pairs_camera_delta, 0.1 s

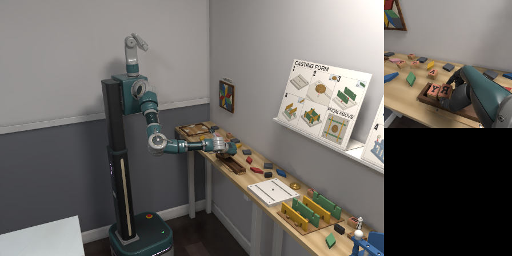R 205 146 1908, -10 52 85, 90 -31 30, 23, tips 15 20 124, 15 70 125, 7 45 63, -10 43 56, -22 41 51. Base. Camera 882, -2 -93 -36

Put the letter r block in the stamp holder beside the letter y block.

position x=+0 y=+0 z=+0 rotation rx=+0.2 ry=+0.1 rz=-0.4 grip=-16 thumb thumb_x=+1 thumb_y=+11 thumb_z=-2 index index_x=+2 index_y=-11 index_z=-3 middle middle_x=+0 middle_y=-1 middle_z=+1 ring ring_x=+0 ring_y=+0 ring_z=+0 little little_x=+0 little_y=+0 little_z=+0 | base forward=+0 left=+0 turn_left=+0.0
